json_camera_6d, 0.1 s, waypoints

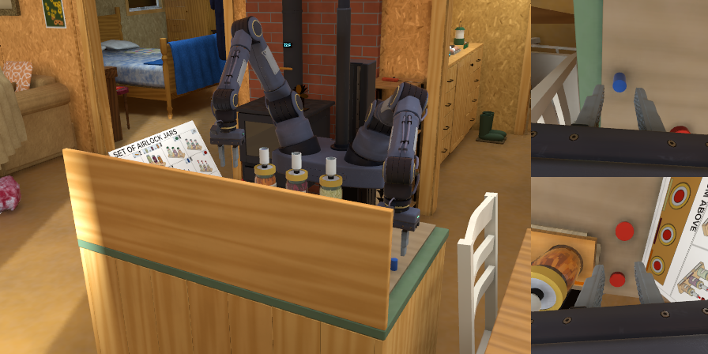R -126 -47 1916, 4 94 35, -96 -6 28, 36. L 348 193 1483, 4 94 35, -85 -15 50, 36. Base. Camera 783, -3 -94 -35
{"right": {"position": [-0.126, -0.047, 1.916], "rotation": [-0.287, 0.342, -0.895, -0.957, -0.064, 0.283], "gripper": 0.036}, "left": {"position": [0.348, 0.193, 1.483], "rotation": [-0.523, 0.314, -0.792, -0.852, -0.153, 0.501], "gripper": 0.036}, "base": [0.000, 0.000, 0.000]}

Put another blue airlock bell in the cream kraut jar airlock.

{"right": {"position": [-0.126, -0.047, 1.916], "rotation": [-0.279, 0.353, -0.893, -0.960, -0.066, 0.273], "gripper": 0.036}, "left": {"position": [0.348, 0.214, 1.491], "rotation": [-0.530, 0.312, -0.788, -0.847, -0.159, 0.507], "gripper": 0.037}, "base": [0.001, 0.000, 0.001]}
